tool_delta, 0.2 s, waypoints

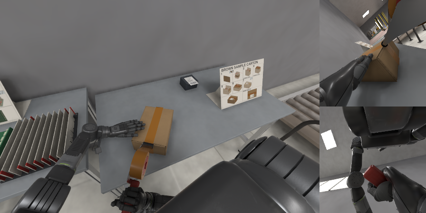R -166 558 74, -89 -44 14, 40 -88 -24, 0, tips 27 52 114, 21 43 89, 6 32 76, -8 27 74, -20 29 74. L -166 654 384, 41 90 16, -84 44 -33, 30, tips 56 -104 74, 26 -143 97, 4 -154 102, -18 -145 97, -40 -123 85. Base. Head -32 46. Camera 702, 0 72 69, 100 0 0

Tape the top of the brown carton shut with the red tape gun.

R495495498500499504500t502514492i499494496m500499496r500500497l500497492 L502508508495501500485t501500500i501506507m501508509r502504503l501500500 B500500500 E501500
